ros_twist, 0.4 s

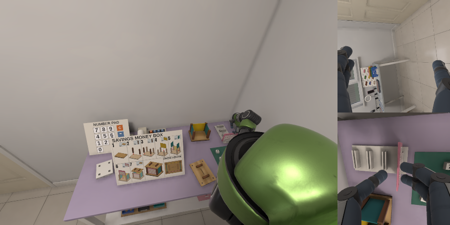R 353 -812 141, 8 -21 -97, -92 36 -15, 21, tips 0 -19 145, 12 19 146, -12 19 146. L 446 487 201, 73 53 -44, -36 -26 -90, 126, tips 0 75 145, 12 -74 147, -12 -74 147. Base. Head -35 40. Camera 102 -50 834, 63 -44 -64, -57 -82 0

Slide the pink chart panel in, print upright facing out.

right_twist: {linear: {x: 0.000, y: -0.003, z: -0.033}, angular: {x: 0.32, y: 0.13, z: -0.09}}
right_gripper: {position: 0.021}
right_thumb: {thumb_x: 0.000, thumb_y: 0.000, thumb_z: 0.000}
right_index: {index_x: 0.000, index_y: 0.000, index_z: 0.000}
right_middle: {middle_x: 0.000, middle_y: 0.000, middle_z: 0.000}
left_twist: {linear: {x: 0.000, y: -0.001, z: 0.000}, angular: {x: 0.00, y: 0.00, z: 0.00}}
left_gripper: {position: 0.126}
left_thumb: {thumb_x: 0.000, thumb_y: 0.000, thumb_z: 0.000}
left_index: {index_x: 0.000, index_y: 0.000, index_z: 0.000}
left_middle: {middle_x: 0.000, middle_y: 0.000, middle_z: 0.000}
cmd_vel: {linear: {x: 0.000, y: 0.000}, angular: {z: 0.000}}
head: {pan: 0.00, tilt: 0.00}
